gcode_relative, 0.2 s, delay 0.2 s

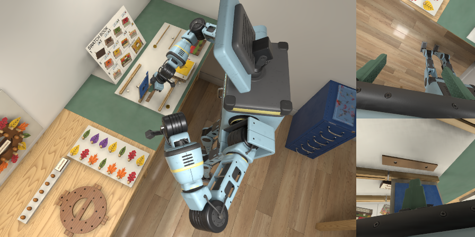R 493 -160 865, 49 13 -86, -25 97 1, 0. L 283 320 1228, 0 0 -100, 0 -100 0, 110. Base. Camera 260 647 2120, 2 -46 -89, -98 -16 6

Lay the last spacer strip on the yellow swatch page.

T1 G91 G1 X0.0 Y0.3 Z-13.0 A-0.7 B0.0 C-0.1 S0.0
